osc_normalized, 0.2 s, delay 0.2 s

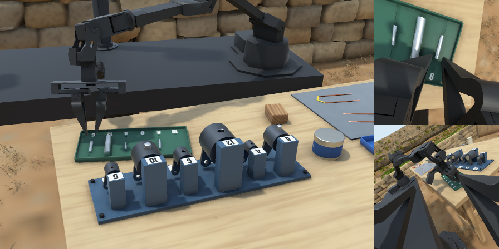R 262 -272 197, 36 93 -8, 91 -37 -20, 66. L 402 -59 35, 31 -6 -95, -12 -99 2, 15. Camera 1215 -41 480, -86 20 -48, 22 97 1

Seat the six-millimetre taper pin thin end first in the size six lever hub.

[0.000, 0.000, 0.000, 0.000, 0.000, 0.000, -1.00, -0.004, -0.004, -0.035, -0.002, -0.008, 0.000, 0.55]
